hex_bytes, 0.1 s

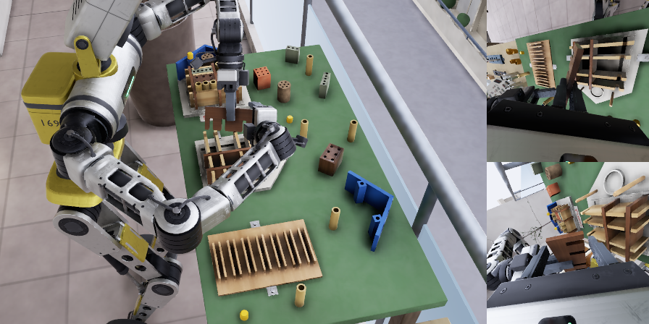R 9 914 966, -26 47 84, -4 86 -50, 76. L -45 909 984, 0 85 -52, 13 52 85, 8. Base. Camera 1112, -1 74 67, 100 2 0

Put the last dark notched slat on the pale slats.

7FD7FE7C28097FF7FE4F1800800800800800800FEE800800800
